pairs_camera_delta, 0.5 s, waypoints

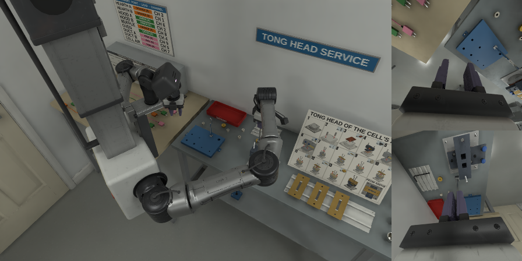R 301 -25 1280, 8 67 74, -56 65 -51, 5. L -101 -96 1462, 9 67 74, 99 1 -13, 34. Base. Camera 1215, -8 -67 -74

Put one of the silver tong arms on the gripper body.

R: position x=+29 y=+45 z=-34 rotation rx=-0.1 ry=+0.0 rz=+0.1 grip=-5 | L: position x=+0 y=+0 z=+0 | base forward=+0 left=+0 turn_left=+0.0
